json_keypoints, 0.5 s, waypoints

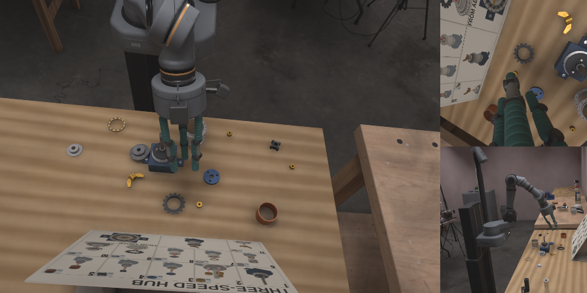R 536 147 174, 36 11 -93, -38 -89 -25, 37. Base. Camera 868 162 795, -52 9 -85, -3 99 12
{"arm": {"points": [493.0, 133.9, 285.0, 547.2, 172.6, 181.2, 525.5, 121.6, 166.7]}, "base": [0.0, 0.0, 0.000]}

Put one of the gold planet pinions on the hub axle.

{"arm": {"points": [565.2, 193.9, 168.7, 572.0, 223.7, 49.1, 567.0, 166.7, 48.3]}}
